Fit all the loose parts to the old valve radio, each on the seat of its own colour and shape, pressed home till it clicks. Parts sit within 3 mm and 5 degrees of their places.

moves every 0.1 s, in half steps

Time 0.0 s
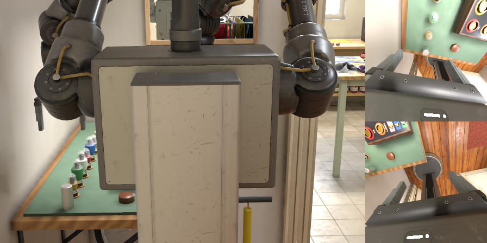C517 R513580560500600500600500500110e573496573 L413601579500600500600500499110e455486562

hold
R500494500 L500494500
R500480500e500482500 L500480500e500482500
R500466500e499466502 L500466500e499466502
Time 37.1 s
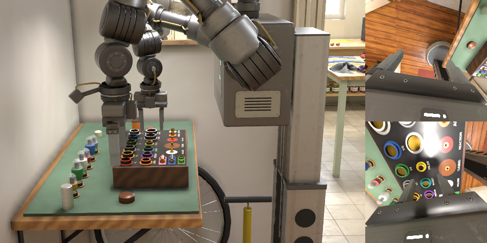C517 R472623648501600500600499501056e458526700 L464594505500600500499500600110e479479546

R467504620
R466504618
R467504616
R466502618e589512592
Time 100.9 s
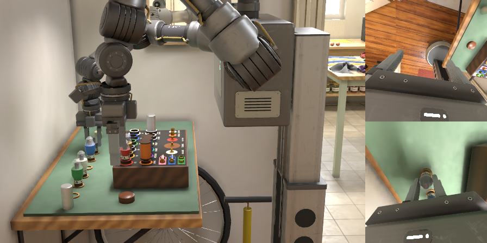C517 R415649678500600500600500501031e458546706 L464594505500600500499500600110e479479547

hold
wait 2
R500480500
R503458497
R518434481
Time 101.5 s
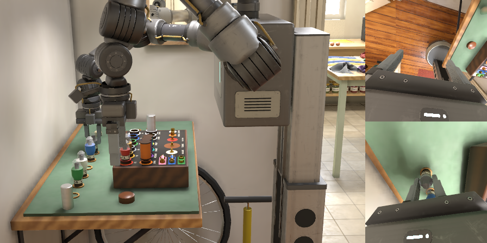C517 R415645678500600500600500501031e459544707 L463594505500600500499500600110e479479547

R535422464
R552422443e509442504
R563434430
R570446422
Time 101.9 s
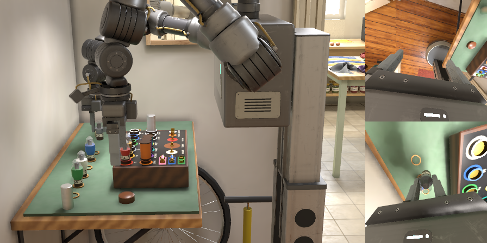C517 R424631668499600500600501501031e461533708 L464594505500600500499500600110e480479547

R574454417
R574462417
R577466416
R577472414
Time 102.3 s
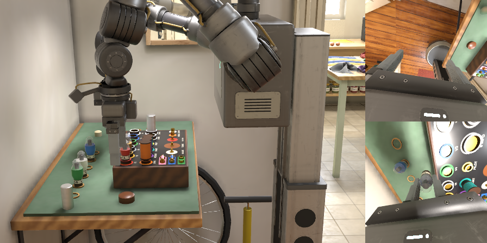C517 R439622651499600500600501501031e459528703 L464594505500600500499500600110e480479547

R577480416
R566496427
R552512443
R530524466e484512464
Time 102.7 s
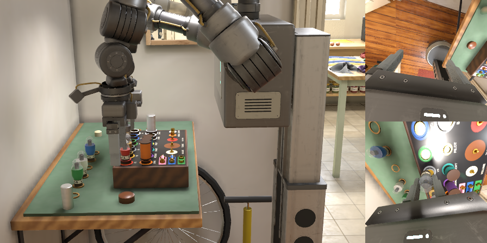C517 R453621636499600501600501501031e454527691 L464594505500600500499500600110e480479547

R511526487
R503518499
hold
hold
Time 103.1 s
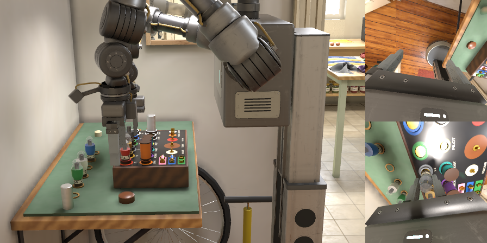C517 R454624635500600500600500501031e453529689 L464594505500600500499500600110e480479547

hold
hold
hold
hold
R498502499
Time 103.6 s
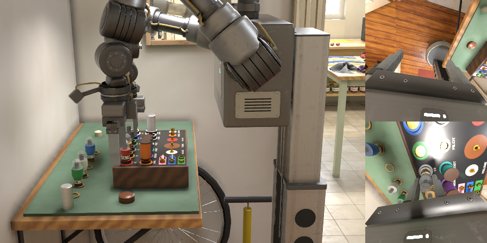C517 R454624635500600500600500501031e453529689 L464594505500600500499500600110e480479547

R498508499
R498512499
R498514499
R500514500
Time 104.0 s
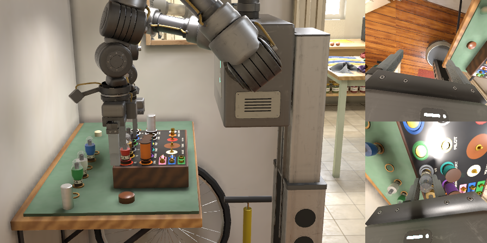C517 R454626634500600500600500501031e452531689 L464594505500600500499500600110e480479547

R500514500
R500514500
R500516500
R500514500
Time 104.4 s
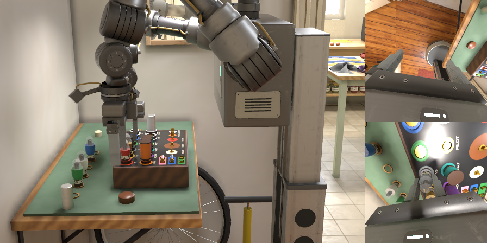C517 R454629634500600500600500501031e452533689 L464594505500600500499500600110e480479547

R500516500
R500520500
R500522500
R500522500
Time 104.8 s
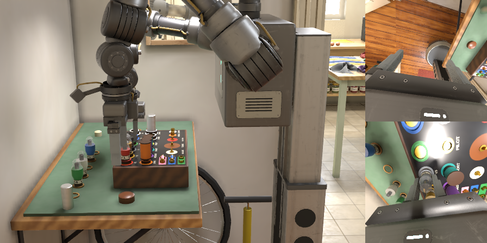C517 R454629635499600500600501501031e452533688 L464594505500600500499500600110e479479547

hold
hold
R498502499
R498500499499500497513
hold
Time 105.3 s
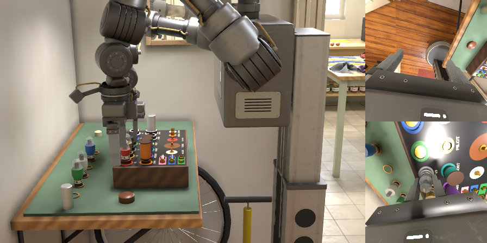C517 R454629635500600500600500501031e452533689 L464594505500600500499500600110e480479547

hold
hold
hold
R502500501
hold
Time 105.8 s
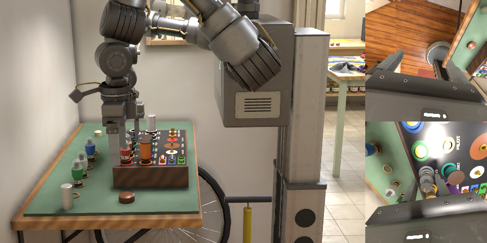C517 R454629634500600500600500501044e452533689 L464594505500600500499500600110e480479547

hold
hold
R500480500
R500458500
R499430497
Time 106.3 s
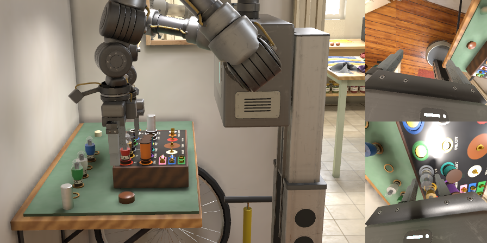C517 R454626634500600500600500501044e453531689 L463594505500600500499500600110e480479547

R494418493500500500513
R477428481
R456452464
R431482444
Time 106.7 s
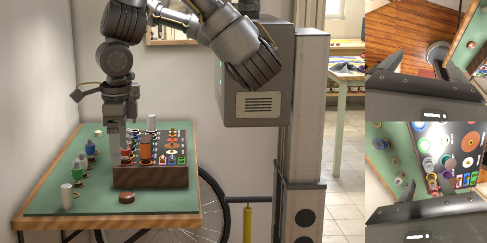C517 R449612631500600500600500501057e454521687 L464594505500600500499500600110e480479547

R415506431502500501500e479502419
R411526426
R412536426
R414544427
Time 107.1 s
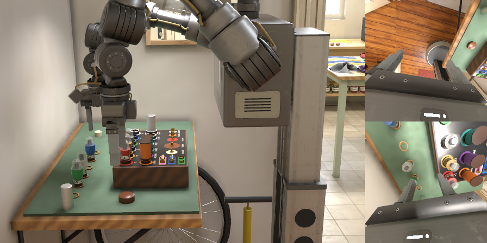C517 R432615616501600501600499501057e450524670 L464594505500600500499500600110e480479547

R415548430
R428554441
R442556455
R467548475499498504500
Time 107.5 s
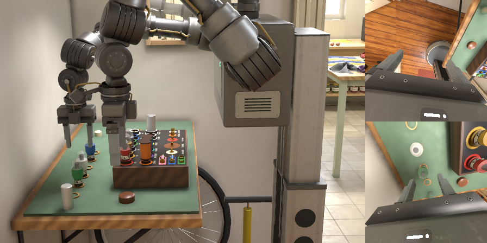C517 R417625604501600501600499501057e448533652 L464594505500600500499500600110e480479547

R486536491
R499520502499500502500
hold
R500502500
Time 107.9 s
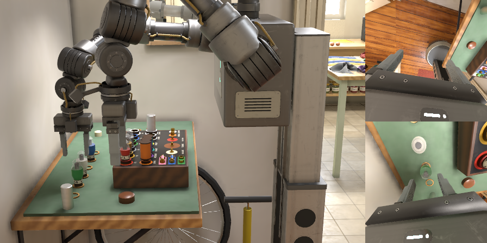C517 R416630603500600500600500501057e448536650 L464594505500600500499500600110e480479547

hold
hold
hold
hold
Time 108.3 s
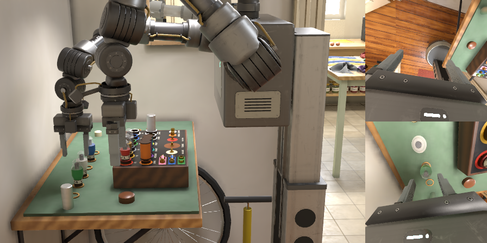C517 R416630603500600500600500501057e448536650 L464594505500600500499500600110e479479547

R501522503
R500546500
R500566500
R498570499
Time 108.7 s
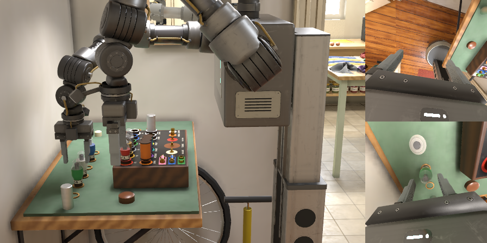C517 R416638603500600500600500501057e447542649 L464594505500600500499500600110e480479547

R500556500
R500534500
R500514500
hold
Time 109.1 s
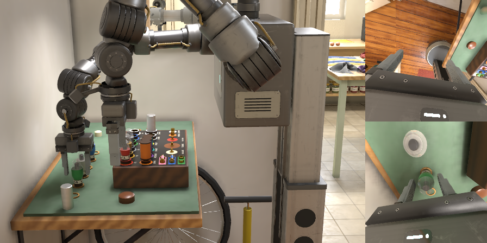C517 R416646603500600500600500501057e447548647 L464594505500600500499500600110e480479547

hold
R500500500500500500469
hold
hold
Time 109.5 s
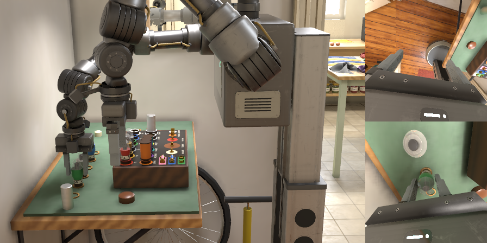C517 R415646603500600500600500501038e447548647 L464594505500600500499500600110e479479547

hold
hold
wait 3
R502480501
R503458503
